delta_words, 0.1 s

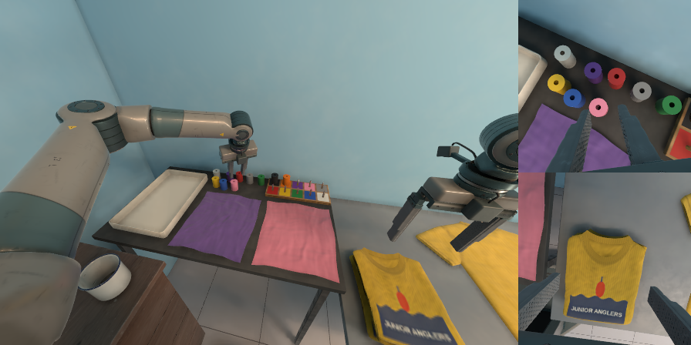R 396 373 241, 0 100 0, 98 0 -19, 128. L -95 431 594, -15 93 35, 92 0 39, 40. Base. Head 11 36. Camera 1381, 0 58 81, 100 0 0

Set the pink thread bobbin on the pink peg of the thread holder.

R right 0 tipaway 0 L left 35 down 2 near 2 ccw 7 B500500500
